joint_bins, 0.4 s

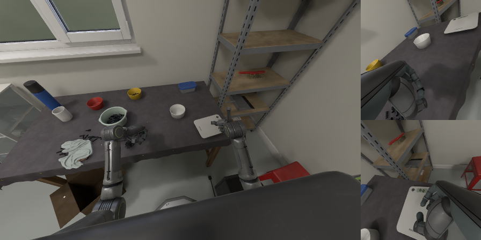R joints 3 12 128 -3 -90 107, 571 -329 119, 66 42 -62, 18 -90 -40, 8, tips 21 37 128, 21 74 130, 7 52 89, -11 48 79, -25 46 71. L joints 14 0 108 21 -89 -19, 578 145 40, -6 -10 -99, -86 51 0, 0, tips 21 -43 127, 23 -65 129, 8 -53 77, -12 -51 68, -26 -49 62. Torso joints 725. Camera 129 -15 730, 63 -12 -76, -19 -98 0

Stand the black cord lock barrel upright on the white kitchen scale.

128 128 128 128 128 128 18 128 128 128 128 128 128 128 128 128 128 128 128 128 128 128 161 116 87 94 149 171 0 128 128 128 128 128 128 128 128 128 128 128 128 128 128 128 128
